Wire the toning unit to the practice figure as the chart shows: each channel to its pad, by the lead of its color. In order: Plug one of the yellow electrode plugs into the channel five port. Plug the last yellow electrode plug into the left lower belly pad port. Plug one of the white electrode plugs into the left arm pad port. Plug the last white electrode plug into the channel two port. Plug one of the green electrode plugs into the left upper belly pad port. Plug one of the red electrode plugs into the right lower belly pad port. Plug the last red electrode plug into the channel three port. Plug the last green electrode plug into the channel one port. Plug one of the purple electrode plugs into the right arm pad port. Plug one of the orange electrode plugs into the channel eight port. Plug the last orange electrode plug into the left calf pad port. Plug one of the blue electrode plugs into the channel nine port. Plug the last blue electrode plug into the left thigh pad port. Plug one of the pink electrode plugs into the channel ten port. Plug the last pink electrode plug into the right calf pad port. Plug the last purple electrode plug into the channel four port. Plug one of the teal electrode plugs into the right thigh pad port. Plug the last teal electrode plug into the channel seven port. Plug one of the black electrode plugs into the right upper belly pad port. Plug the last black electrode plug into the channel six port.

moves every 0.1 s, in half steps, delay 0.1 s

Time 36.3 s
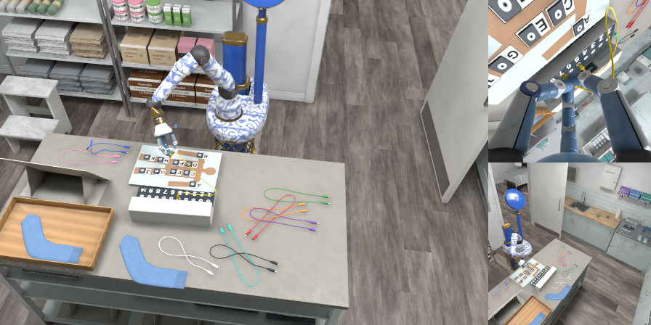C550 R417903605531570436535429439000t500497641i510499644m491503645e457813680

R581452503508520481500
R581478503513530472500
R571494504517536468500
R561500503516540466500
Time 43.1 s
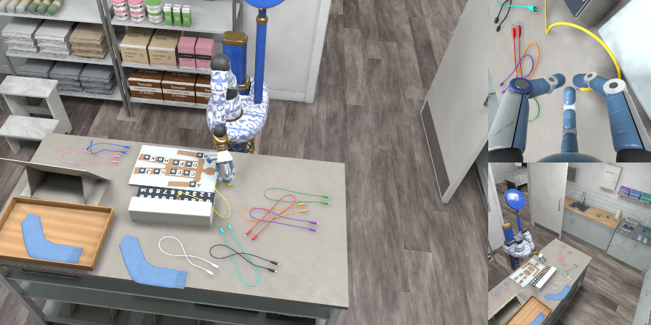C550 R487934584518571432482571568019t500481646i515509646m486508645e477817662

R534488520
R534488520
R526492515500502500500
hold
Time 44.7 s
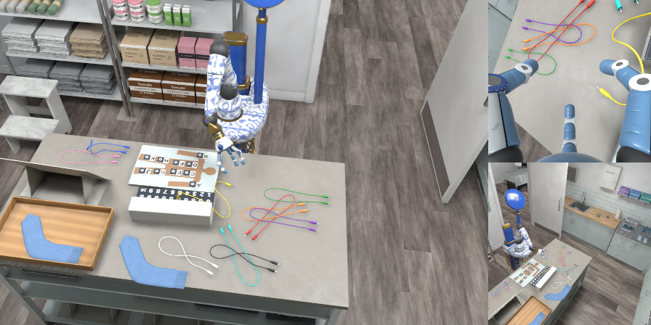C550 R496910590552566446423564505103t500440647i551530647m449530647e475810678

R514492500496442535500t500490500
R514508502502442536500m495503499
R512518501504444538500
R510524499504444540500
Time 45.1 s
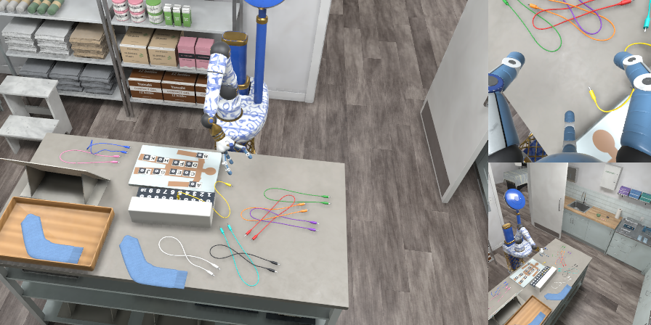C550 R498910591550580469415541467129t500427647i563536647m437536647e477811673

R508526499507446542500
R506528499507448542500
R506530499507448543500
R506534499507450543500
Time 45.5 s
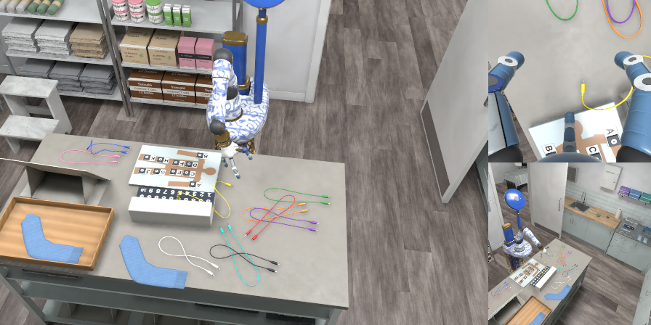C550 R499916591531595490426517434130t500427647i563536647m436537646e481815665

R506540499506464534500
R502544502502480520500
R500528502501492508500
R500508500500498502500
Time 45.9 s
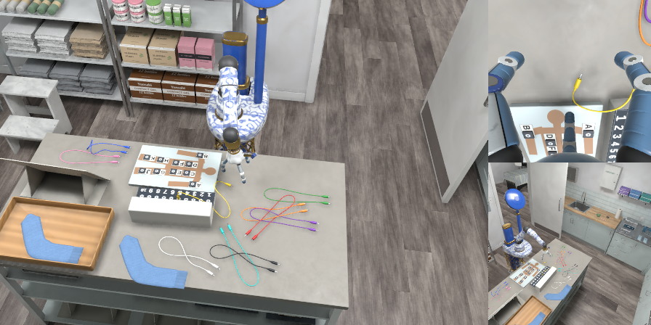C550 R499925591511599499442506419130t500427647i563536647m436537646e486818659

hold
hold
R500530502
R500558502500502500500
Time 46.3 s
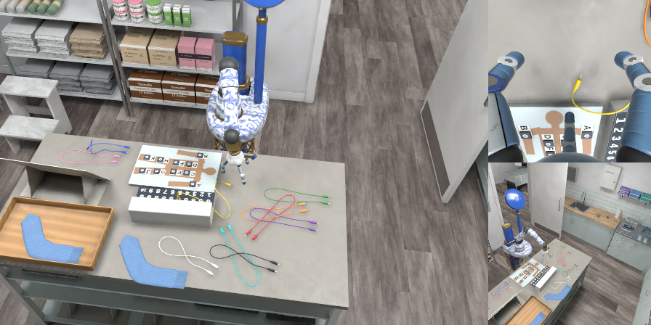C550 R499928591511599499442505419130t500427647i563536647m436537646e486819658

R500560500
R500550502
R498536502
R498522500
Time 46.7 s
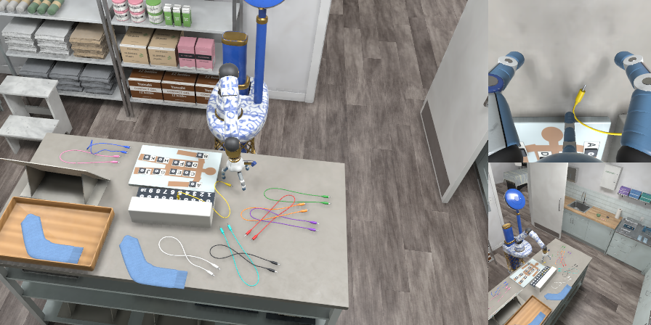C550 R499939591511599499441506419130t500427647i563536647m436537646e486823652

R500510502
hold
hold
hold
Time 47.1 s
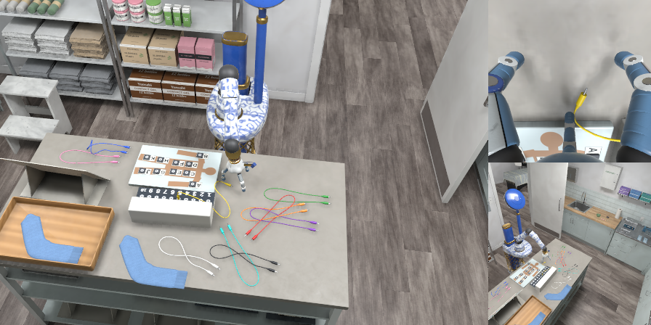C550 R499940591511599499441505419130t500427647i563536647m436537646e486824651

hold
R496500498
R492502499
R494504499
R498506500
R500508500
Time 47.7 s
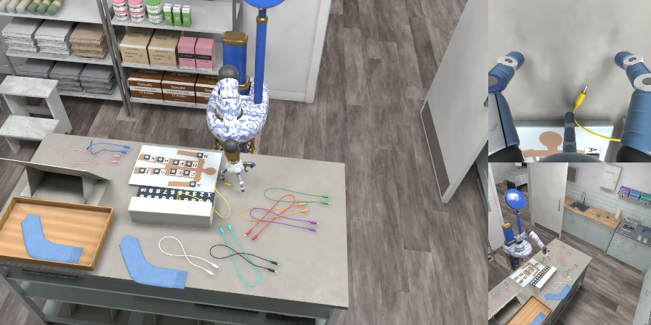C550 R498941591511599499441505419130t500427647i563536647m436537646e486824651

R500508500
R500508500
R500508502
R498506502
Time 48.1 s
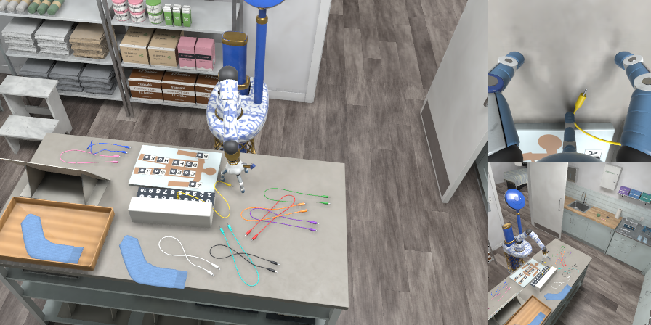C550 R498943591511599499441505419130t500427647i563536647m436537646e486825650

R498506500
R500508498
R500500500
Rm501500501
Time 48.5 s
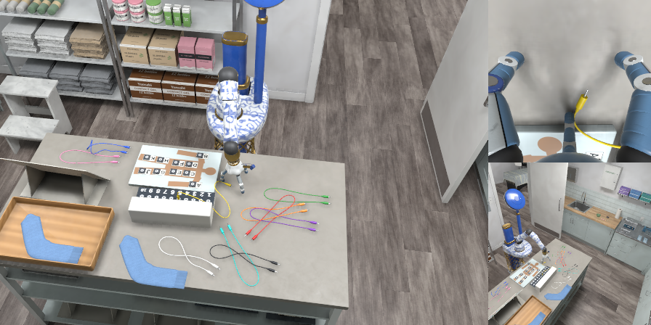C550 R498944591510599499441505419130t500427647i563536647m436537646e486825650

hold
hold
hold
hold
R510500499500500500500m501500500
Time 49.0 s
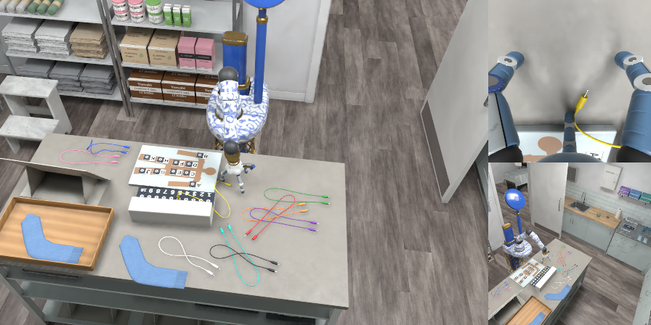C550 R498944591511599499441505419130t500427647i563536647m436537647e486825650

R520500500
R528500503
R535500504
R543500503
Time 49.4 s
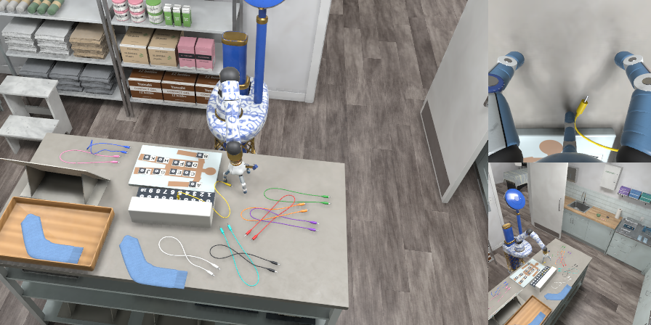C550 R503944591510599499441505419130t500427647i563536647m437537647e489825650

R547500505
R547500505m500499500
R545500503
R543500503
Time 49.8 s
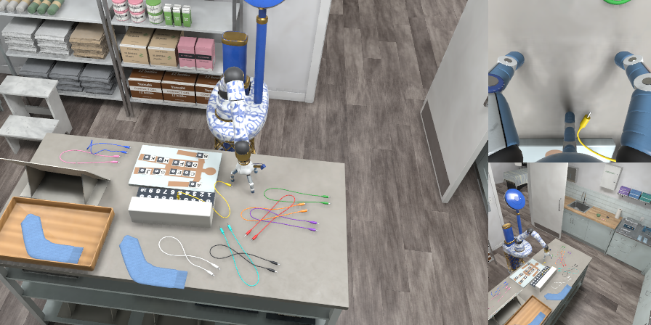C550 R513944592510599499441505419130t500427647i563536647m437537647e494826650

R539500504
R522500502
Rm501500500
hold
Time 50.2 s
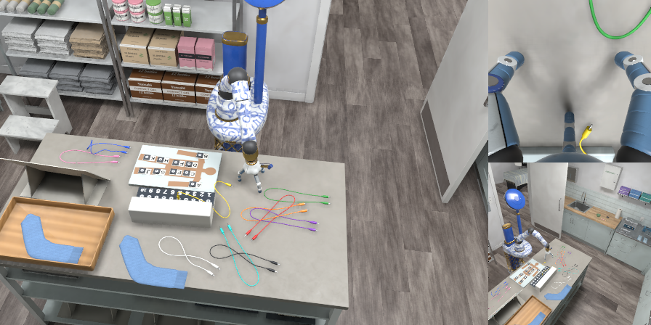C550 R520944592510599499441505419130t500427647i563536647m436536647e497826650

hold
R494488501502498498500
R492472499t500503500i498499500m503499500
R498448500t500508500i493497500m507496500
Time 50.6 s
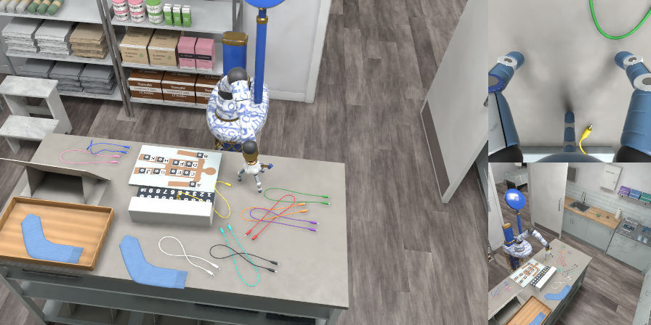C550 R519942592511599499442506419129t500427647i563536647m437536647e495825651

R506424501t500511500i490495500m510494500
R506414499t500509500i490495500m510494500
R502418498t500506500i490494500m510494500
R500450500t500505500i490494500m511494500
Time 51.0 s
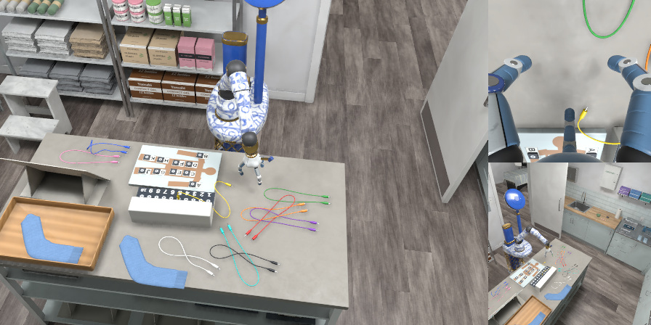C550 R520926592512599499442506419105t500438647i553531647m448530647e494819660

R500484500t500505500i490494500m511494500
Rt500507500i490494500m510494500
Rt500508500i490494500m510494500
Rt500509500i490494500m510494500
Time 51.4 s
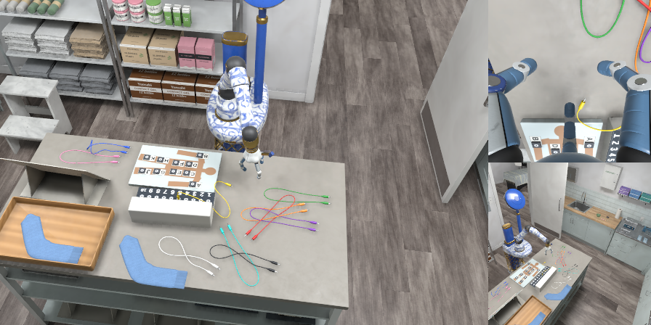C550 R520921592511599499442506419081t500446647i540523647m461523647e494818660

Rt500508500i489494500m510494500
Rt500511500i489494500m510494500
Rt500512500i489494500m510494500
Rt500512500i489493500m510494500
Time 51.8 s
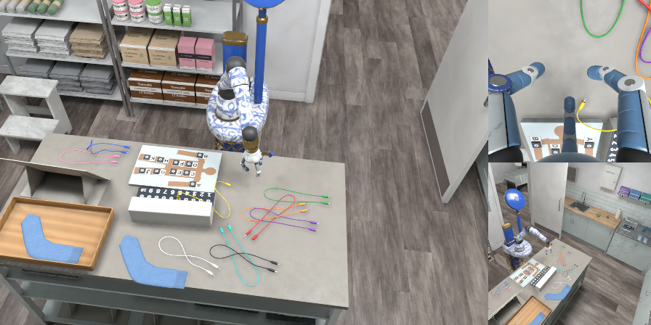C550 R520922593511599499442506419054t500458647i528516647m473516647e494819660

R498496500t500513500i495497500m505497500
R482474502499516488500t500513500i495497500m505497500
R460450506499536474500t500510500i498499500m501499500
R439456509504550465500t500505498i490494496m509495497
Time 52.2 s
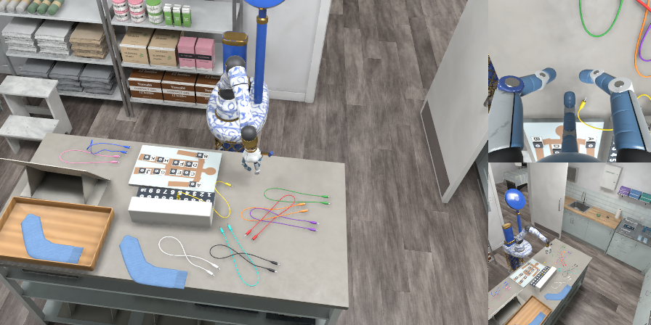C550 R517918593518598498435510424031t500474647i520511647m480511647e489815665

R429482510512558462500t500502500i498499500m501499500
R429506510518562462500t500505498i495497498m505497498
R433520510518560462500t500514495i487492493m513492493
R437530511518560462500t500501501i502501501m498501501
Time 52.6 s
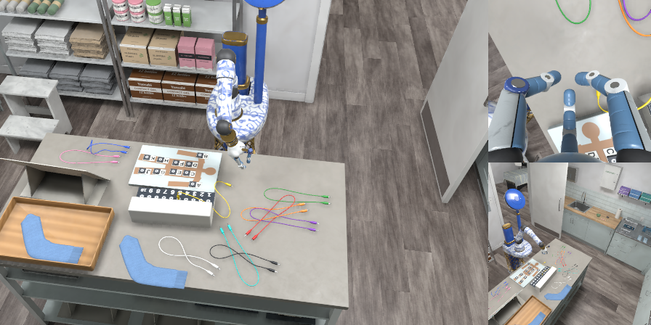C550 R505914595540592493417533456022t500479646i515509646m484509646e482814668

R439536511520560464500
R439544511520560464500t500494503m492505504
R439550511518560466500
R445548512515550472500
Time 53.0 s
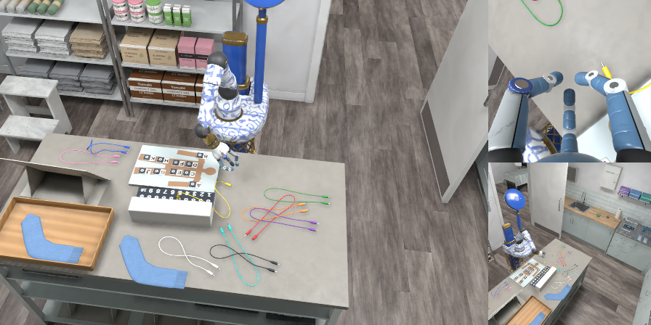C550 R490924598561577480423563508022t500480647i516509647m483509646e469818662

R455544511512536481500
R473528507507520489500
R490510501
hold
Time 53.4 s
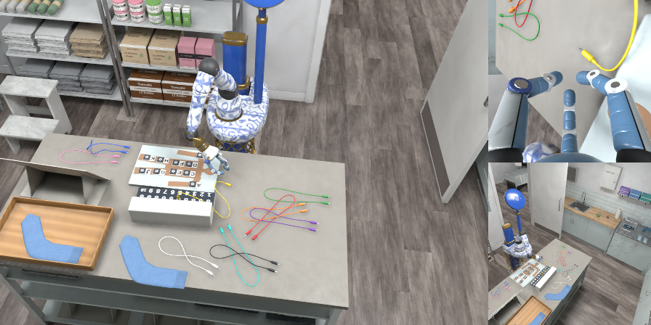C550 R482931599565570471436571529023t500480647i517509647m483510646e463821659

hold
R511514473500482502500t500499500i501501500m499501500
R518528448500466502500i502501500m498501500
R516538446500464502500t500499500
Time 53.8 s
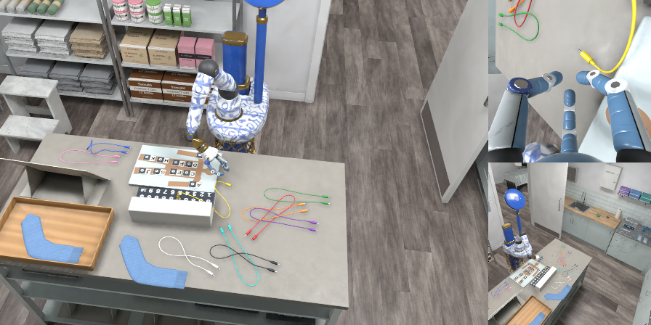C550 R483933595567571477433570523024t500480647i517510647m483510646e462827652

R512540462500470500500
R508538481498484500500
R503534492498496500500
R500524498
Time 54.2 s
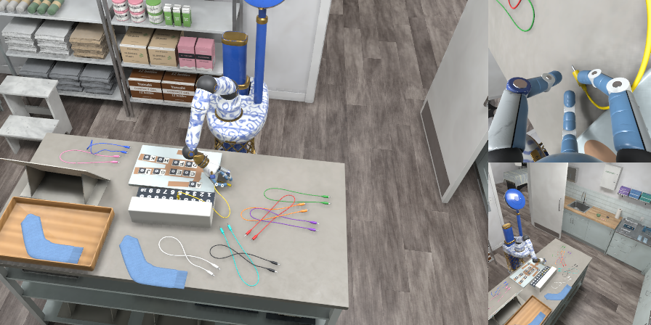C550 R486942588570571490430570510026t500479647i519510647m481511646e461836643

R500520502
hold
hold
R500502500i500503501
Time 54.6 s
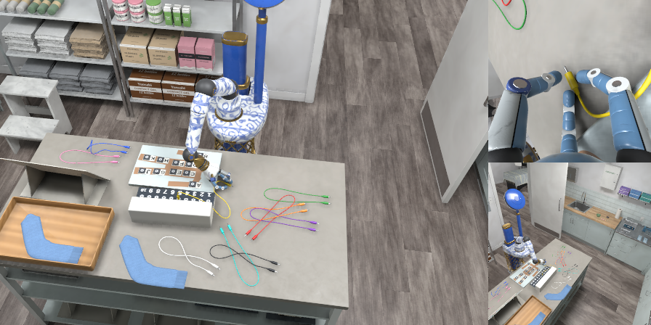C550 R486945588570571489430570510025t500479647i519508646m482509646e460837642

Rm500502501
Ri500504501m500503501
hold
Ri500505501
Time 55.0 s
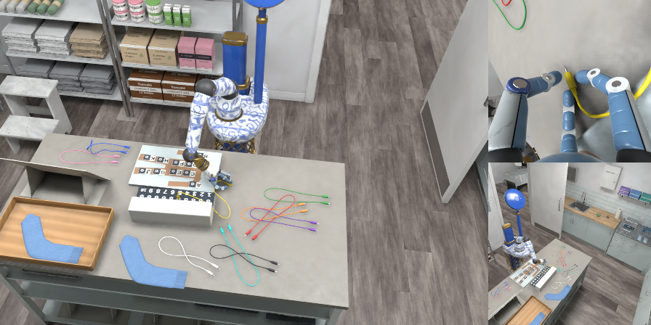C550 R486945588570571489430570510025t500479647i518508646m482509646e460837642

R500496502500506500500m499504502
R500492502500510500500
R498494502500512500500i501505501m499504501
R498502504500512500500t500503500i498499500m503499500
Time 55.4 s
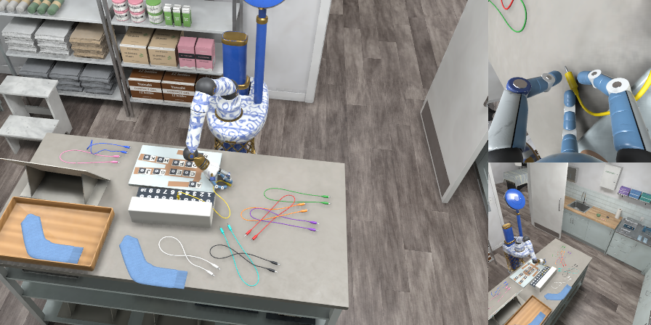C550 R486944588569571486430570514027t500479647i518513647m481512648e460835643

R500510502t500505500i496496500m505496499
R500516500t500505500i496496500
R500516498t500506497i492496496m508496496
R500512500t500514493i483492491m518492491
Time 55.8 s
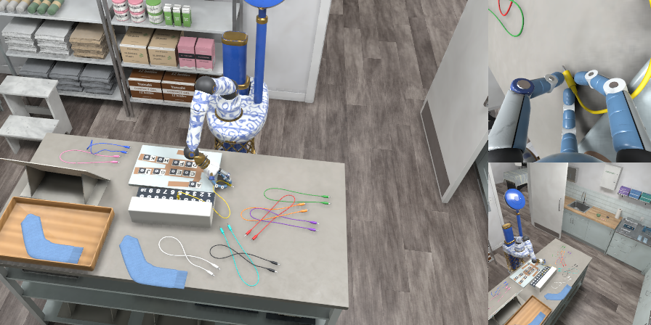C550 R485946588568571483431570516014t500484647i514505646m486505646e460836643

Rt500500501i500504502m500503502
Rt500501500i497503500m501501500
R502508500t500510495i485496492m512495493
Rt500520489i473489482m523489484
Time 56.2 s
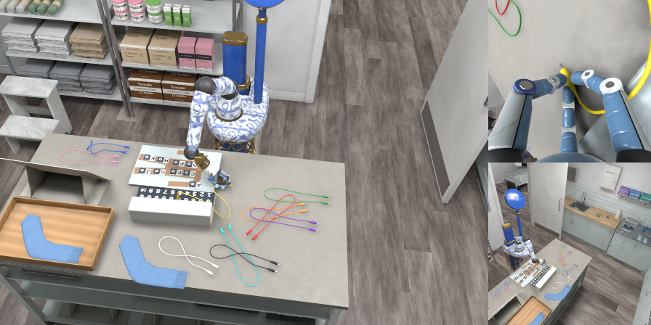C550 R485946588568572482430570516008t500487645i513503645m490504644e460836643

Rt500522486i471488478m526487480
Rt500520487i472489479
Rt500516490i475491482m523489483
Rt500516490i474490481m524489482
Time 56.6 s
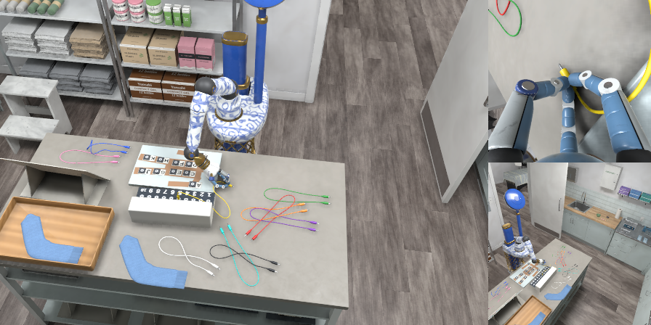C550 R485946588568571483431571516001t500493642i510501644m492502643e459836643

Ri473490480m525488481
R502504502
R502494502
R502484500
R500474500
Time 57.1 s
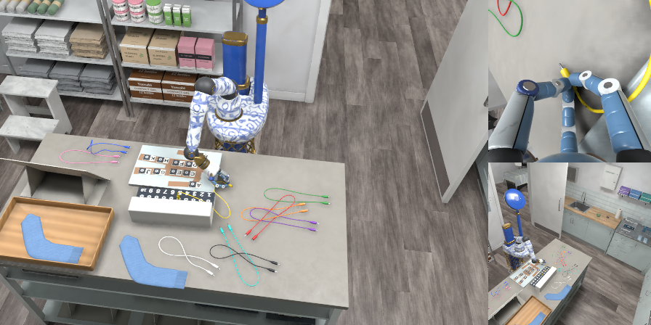C550 R486945589568571483431571516000t500496641i510501645m491503644e460835644

R500472500t500512493i472489479m526487479
R500484500m526487479
hold
hold
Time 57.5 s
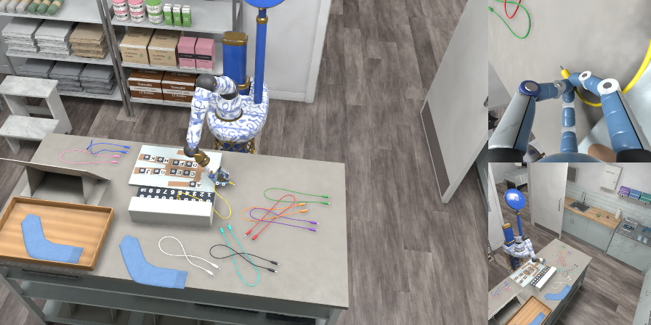C550 R486941589568571483431570517000t500498640i510501645m491503645e461833646

hold
hold
R524494495502496500500
R547490491502494500500
